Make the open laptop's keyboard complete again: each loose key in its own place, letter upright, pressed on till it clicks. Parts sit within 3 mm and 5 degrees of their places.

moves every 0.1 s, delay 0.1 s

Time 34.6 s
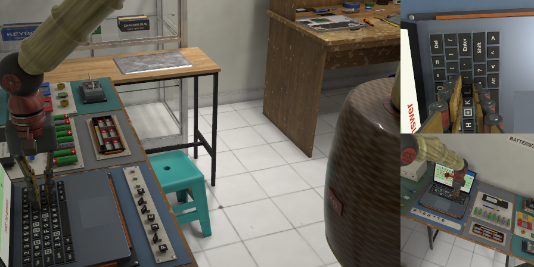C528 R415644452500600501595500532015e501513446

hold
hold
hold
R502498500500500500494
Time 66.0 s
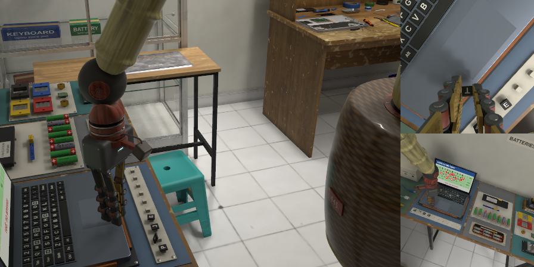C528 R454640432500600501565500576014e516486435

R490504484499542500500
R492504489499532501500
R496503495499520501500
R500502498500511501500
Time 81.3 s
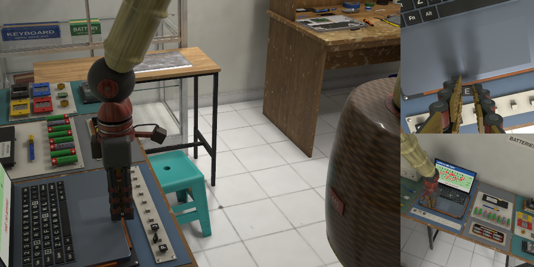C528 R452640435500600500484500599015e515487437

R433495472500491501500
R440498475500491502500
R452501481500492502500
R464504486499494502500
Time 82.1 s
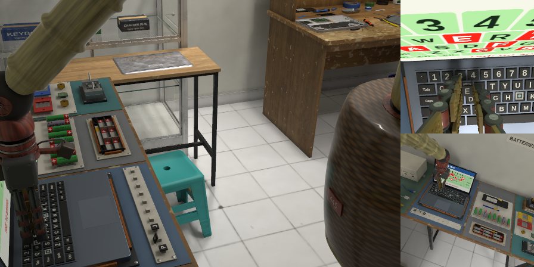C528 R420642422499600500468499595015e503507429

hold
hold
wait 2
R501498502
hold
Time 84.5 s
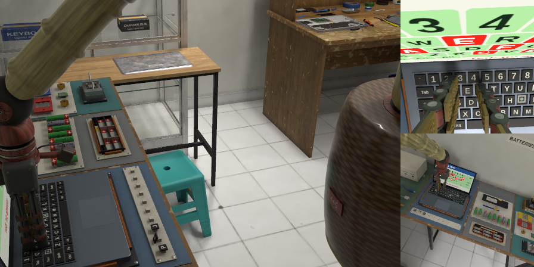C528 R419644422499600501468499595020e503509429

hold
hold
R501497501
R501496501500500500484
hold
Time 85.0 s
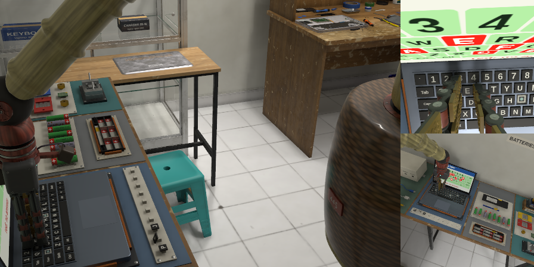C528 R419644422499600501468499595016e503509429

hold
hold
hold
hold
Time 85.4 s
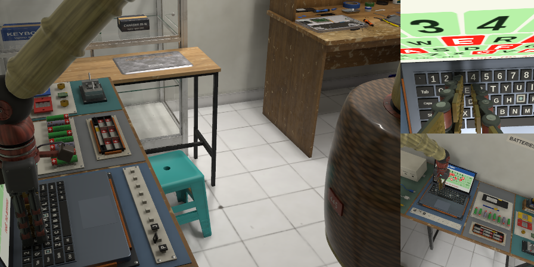C528 R419643422499600501468499595003e503509429

hold
hold
hold
hold
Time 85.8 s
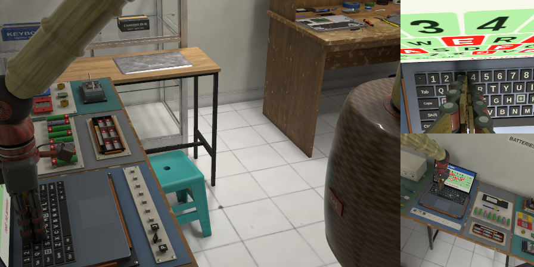C528 R419643422499600501468499595000e503509429

hold
R502499501
R502501501
R502504501
R503506501
R503506500
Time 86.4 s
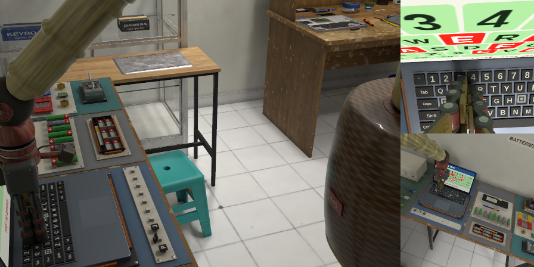C528 R419645422499600501468499595000e502510429

R504508501
hold
R504509501
hold
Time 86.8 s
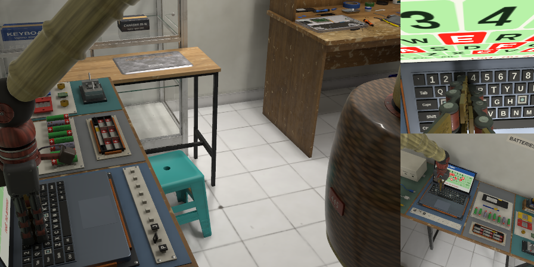C528 R419645422499600501468499595000e502511429

hold
R503501501500500500520
R502494501
R506488502
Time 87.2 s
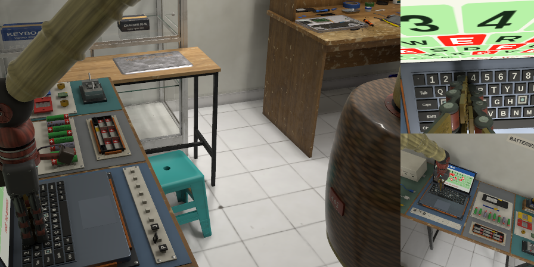C528 R419645422500600501468499595000e502510429

R514484503499499501500
R530485507499493501500
R545488511500483500500
R555490514500469500500
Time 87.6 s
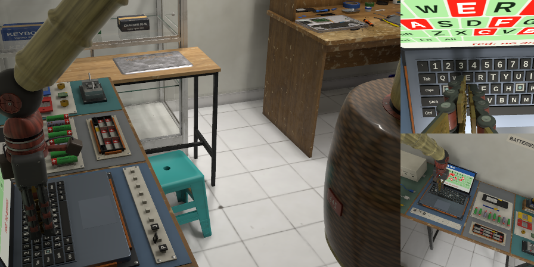C528 R428640424499600500461500592010e508497431

R561493515500457499500
R564497515501448499500
R563500515501445499500
R558503514501446499500
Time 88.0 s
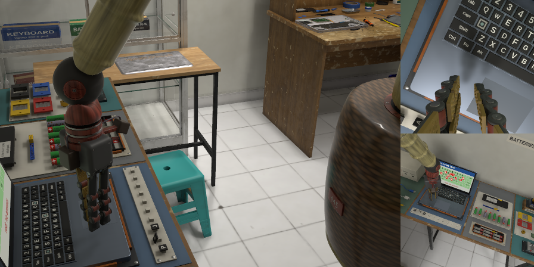C528 R454638430499600500413499549020e518483434

R550506512501449499500
R538508509500457499500
R527509507500467499500
R515508504500480499500
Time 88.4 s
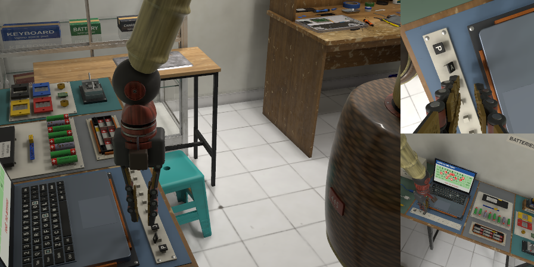C528 R473641435499600500402499482020e522479437

R506505502501489500500
hold
R502499500500499500500
hold
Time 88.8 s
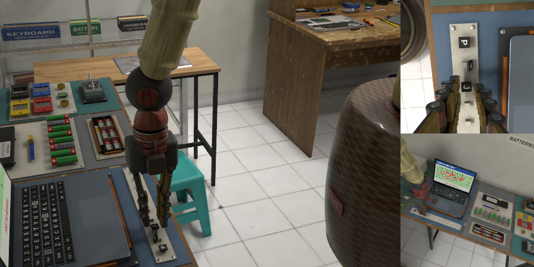C528 R475644435499600501405499468020e522480437

hold
R501502500
R501506500
R501507500
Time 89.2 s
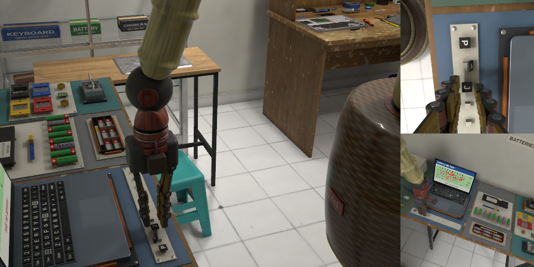C528 R476645435499600500405499468020e521481437

R501505501
hold
hold
R501498500
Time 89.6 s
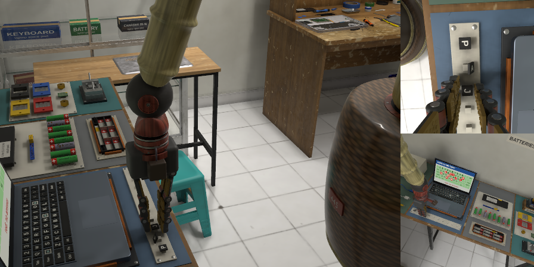C528 R476647435499600500405499468020e520483437

R501498500500500500489
hold
hold
hold
hold
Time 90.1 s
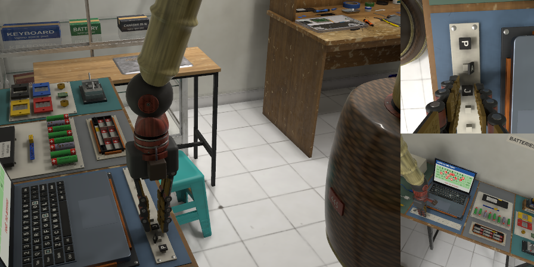C528 R476647435499600500405499468019e520483437

hold
hold
R501499500500500500493
hold
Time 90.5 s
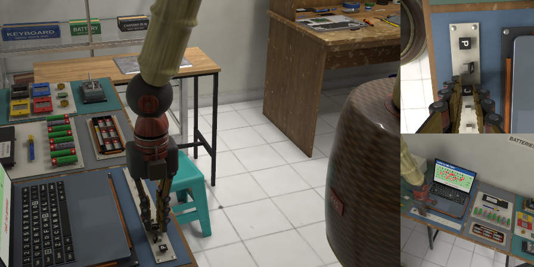C528 R476647435499600500405499468015e520483437

hold
hold
R493492501
R483486503
R463483505
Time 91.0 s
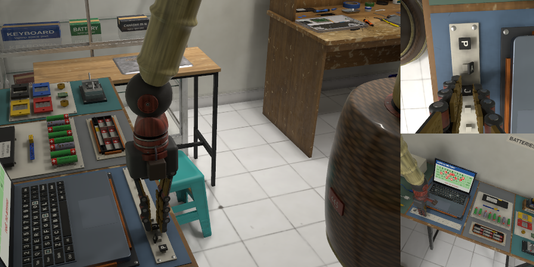C528 R473645435499600500405499468014e521482437

R446485508
R430487509
R424492510
R426496510
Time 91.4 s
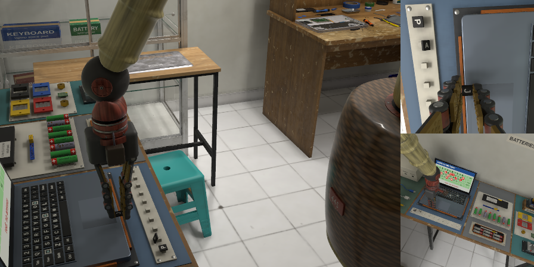C528 R453640438500600500405500468014e515486438

R434498510
R447501507
R461504505
R478505503
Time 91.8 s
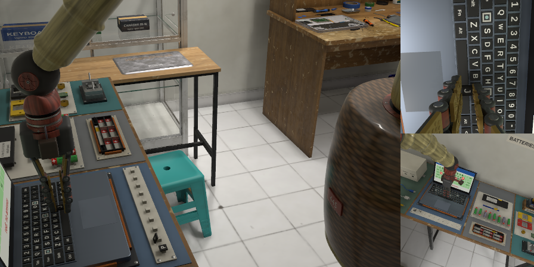C528 R422640442501600500405501468014e503506441

R491504501
R498502500
hold
hold
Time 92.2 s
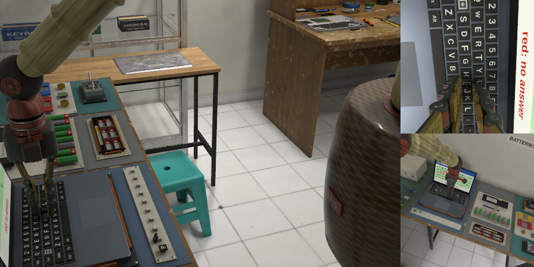C528 R417642443499600500405499468014e502509441

hold
hold
hold
R502498499
hold
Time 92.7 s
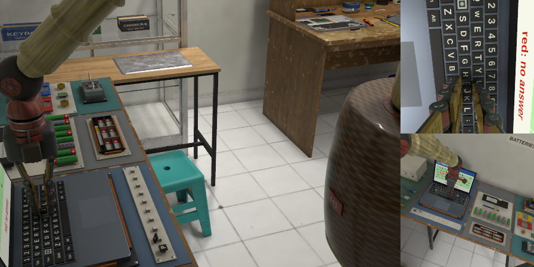C528 R417643443499600500405499468014e502509441

R502498499
hold
hold
R502500499
R502502499
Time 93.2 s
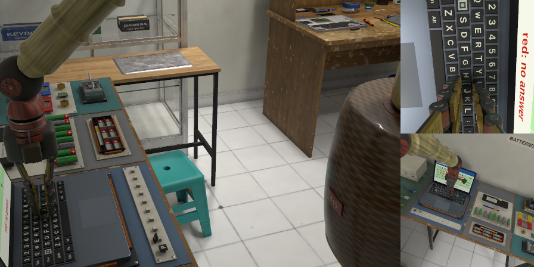C528 R417643443499600500405499468014e502509441

R502502499
R502501499
hold
R502499500500500500510
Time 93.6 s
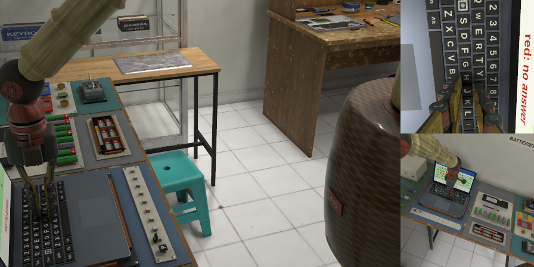C528 R418644442499600500405500468014e502510441

hold
hold
R501498500
hold
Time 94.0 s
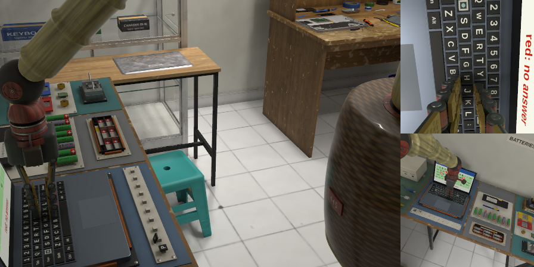C528 R418644442499600500405500468024e502510441

R502499500500500500492
hold
hold
hold
hold
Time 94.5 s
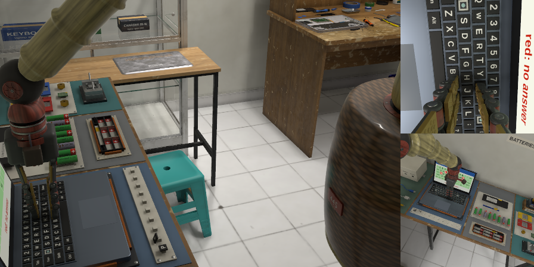C528 R418644442500600500405500468019e502510441

hold
R501497500
R501496500500500500484
R501496500
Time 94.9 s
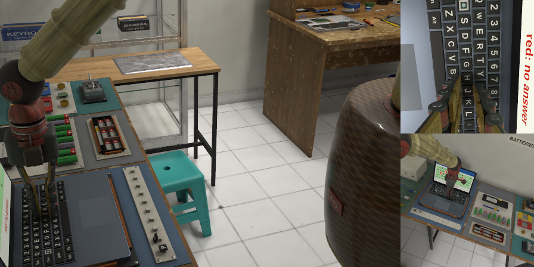C528 R418644442500600500405500468016e502510441

hold
hold
hold
hold
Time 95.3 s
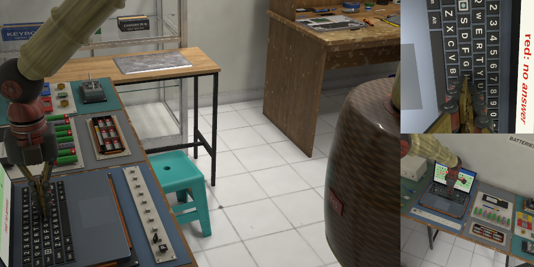C528 R418644442500600500405500468000e502510441

hold
R501499499
R501501499
R502504500
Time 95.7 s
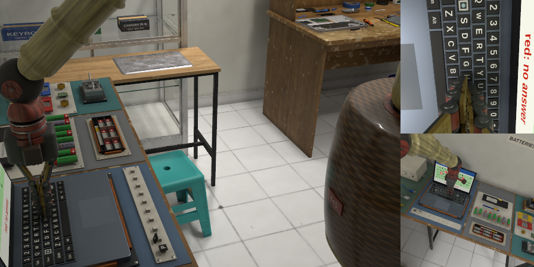C528 R418644442500600500405500468000e502510441

R503506500
R504506500
R504508500
R504509500
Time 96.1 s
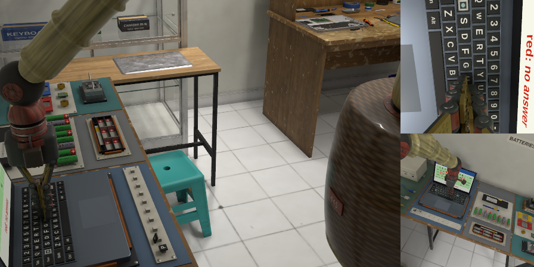C528 R418645442499600500405499468000e502511441

hold
hold
R503501500500500500520
R502494500
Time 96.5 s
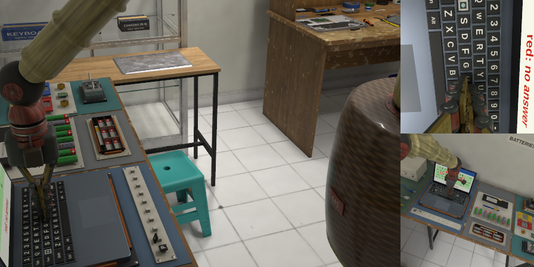C528 R418645442500600500405500468000e502512441

R507488499
R515484497500501500500
R531484492500508500500
R545487488500517500500
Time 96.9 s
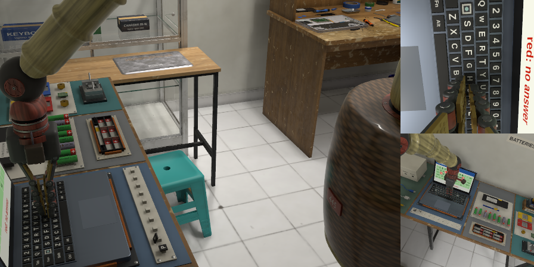C528 R422641441500600500405500470012e505502440

R557490484500531500500
R564493483500544500500
R567496482500553499500
R565499482499556499500
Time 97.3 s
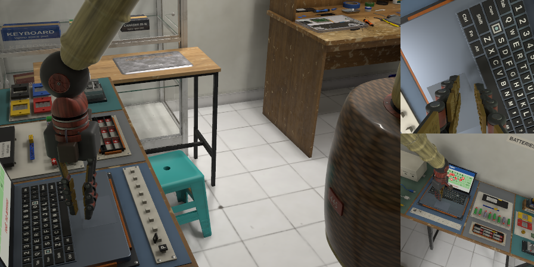C528 R446638435498600500402498521020e516486436

R559502485499555499500
R551505487499552499500
R539507490500543499500
R529509493500533498500
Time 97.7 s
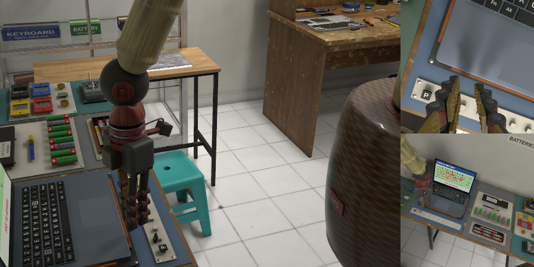C528 R470640428498600500445499584020e523479432

R516507496499521499500
R507506500499511499500
R501501501500504500500
R501499501500501500500
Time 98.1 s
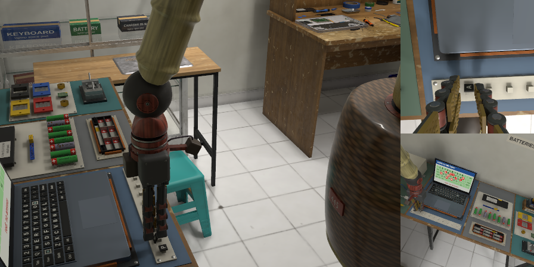C528 R476643427499600500470500595020e523480431

hold
hold
hold
hold
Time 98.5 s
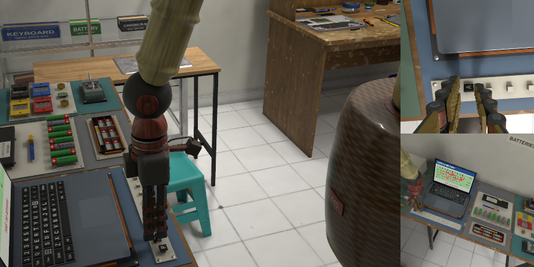C528 R476643427499600500470500595020e523480431

R500499501
R500499502
hold
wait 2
R501502500
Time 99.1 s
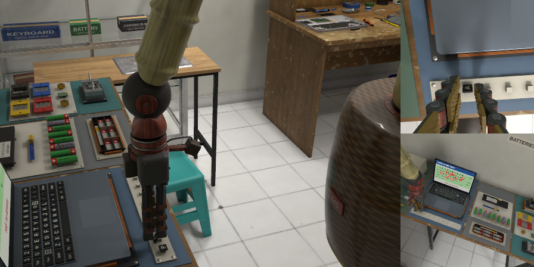C528 R476643427499600500470500595020e523480431

R501505500
R501506501
R500504501
R501502501
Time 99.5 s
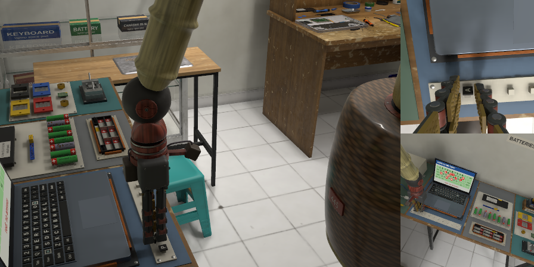C528 R475646427500600500470500595020e521482431

hold
hold
R501498501500500500489
hold
hold
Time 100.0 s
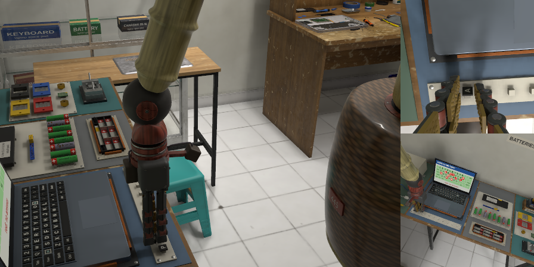C528 R476646427500600500470500595020e521482431

hold
hold
hold
hold
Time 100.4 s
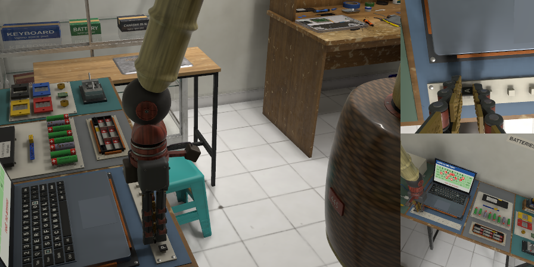C528 R476646427500600500470500595015e521483431

R501499500500500500494
hold
hold
hold
R494490500500500500504
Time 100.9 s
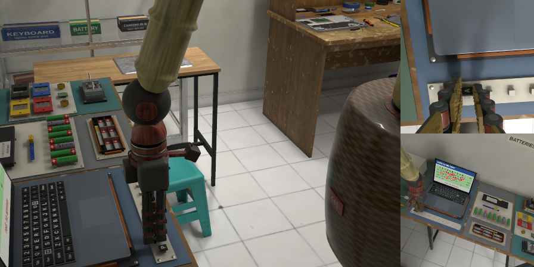C528 R476646427500600500470499595014e521483431

R485483499
R468481498500499500500
R455487497
R450495496500499500500
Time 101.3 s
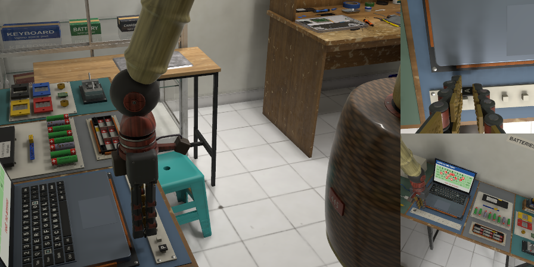C528 R466641426500600501469499595014e519483431

R456502497
R473505498
R489505500
R500504501499499502500
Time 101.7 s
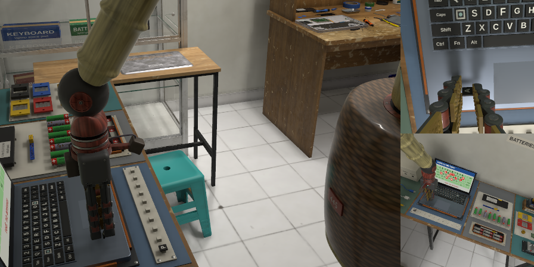C528 R450642425501600501468500595014e514490430

R505503502
R506505502500500500500
R505507502
R504506501
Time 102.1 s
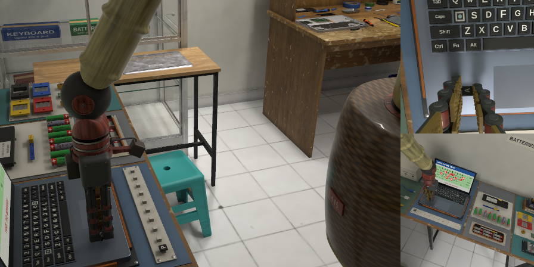C528 R450643425499600500468500595015e514490431

R503505501500500500510
R502504500500500500505
hold
hold
